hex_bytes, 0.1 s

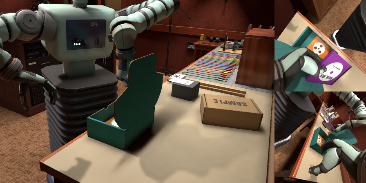R -276 296 621, 15 98 -9, 76 -6 64, 62, tips 12 3 104, 18 77 105, 4 76 105. L -15 277 833, 39 64 67, 31 -77 55, 5, tips 13 -29 104, 17 -46 105, 4 -47 105. Base. Camera 1278, 2 36 93, 100 -4 0

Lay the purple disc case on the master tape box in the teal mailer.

8008008008008008003C78008008008008008008008008007FC720708800800800FFF800800800800800800800800800800800800
